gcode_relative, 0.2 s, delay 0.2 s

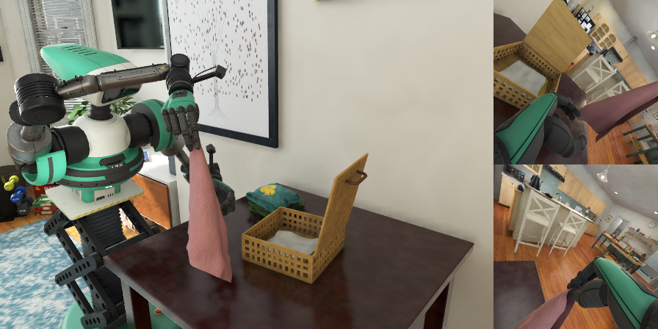R 609 -52 1121, 30 -11 -95, 64 -71 28, 0, tips 17 40 125, 24 51 126, 6 46 125, -11 43 56, -22 42 51. L 523 68 897, 33 -93 -15, -92 -35 15, 36, tips 15 -21 124, 24 -72 125, 7 -72 125, -10 -40 66, -22 -39 60. Camera 1264 -603 1352, -63 71 -32, 75 66 -3

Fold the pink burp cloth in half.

T1 G91 G1 X0.0 Y0.0 Z0.0 A0.0 B0.0 C0.0 S0.6
T2 G91 G1 X-1.5 Y-6.1 Z0.0 A-0.7 B0.0 C3.6 S36.3
